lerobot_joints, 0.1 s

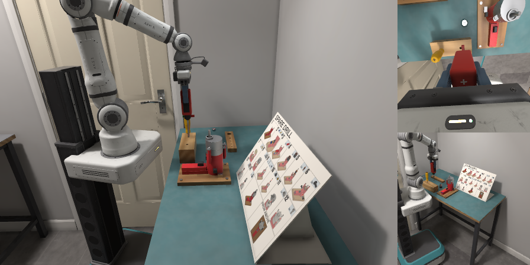R joints -30 -11 130 0 61 15, 321 151 294, 0 -1 -100, 26 -97 1, 42. Torso joints 535. Camera 667 -790 564, -28 88 -39, 96 28 -5
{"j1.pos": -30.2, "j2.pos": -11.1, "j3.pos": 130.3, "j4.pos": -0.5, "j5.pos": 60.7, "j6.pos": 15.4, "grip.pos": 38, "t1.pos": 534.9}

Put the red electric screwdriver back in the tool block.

{"j1.pos": -33.4, "j2.pos": -10.4, "j3.pos": 134.4, "j4.pos": -0.1, "j5.pos": 55.8, "j6.pos": 18.6, "grip.pos": 26, "t1.pos": 535.1}
